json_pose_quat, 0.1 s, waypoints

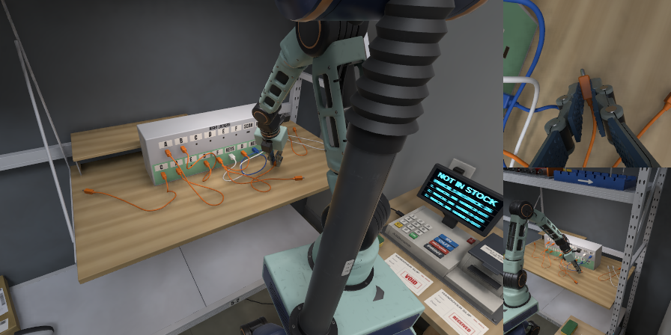R 499 -41 38, 33 -33 -89, -71 -71 0, 12. Camera -280 349 583, 78 -29 -56, -33 -94 4
{"arm": {"position": [0.499, -0.041, 0.038], "rotation": [0.090, 0.898, -0.371, 0.221], "gripper": 0.012}}

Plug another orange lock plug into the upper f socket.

{"arm": {"position": [0.471, -0.042, 0.097], "rotation": [0.146, 0.931, -0.301, 0.147], "gripper": 0.000}}
